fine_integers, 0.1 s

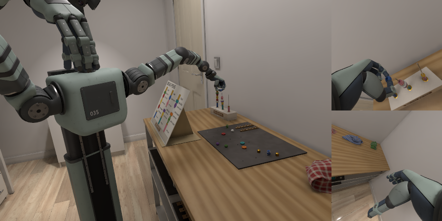R 516 -220 467, 0 0 -100, 100 0 0, 81, tips 13 -10 103, 18 89 104, 3 90 105, -11 90 102. L 129 835 169, 17 -4 -98, -25 -97 -1, 5, tips 15 -26 90, 16 -49 92, 6 -37 54, -8 -35 48. Base. Camera 886 -377 482, -70 65 -28, 70 71 -9
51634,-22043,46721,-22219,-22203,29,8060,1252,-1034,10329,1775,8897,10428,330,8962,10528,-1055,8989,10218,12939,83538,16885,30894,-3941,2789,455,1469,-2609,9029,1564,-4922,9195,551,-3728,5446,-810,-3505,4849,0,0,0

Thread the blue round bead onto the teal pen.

51621,-22048,46717,-22217,-22202,9,8060,1251,-1032,10330,1776,8897,10428,329,8961,10529,-1056,8988,10219,12895,83446,16955,30896,-3945,2791,0,1527,-2986,8909,1617,-4553,9035,550,-3677,5513,-809,-3458,4897,-1,-3,-4
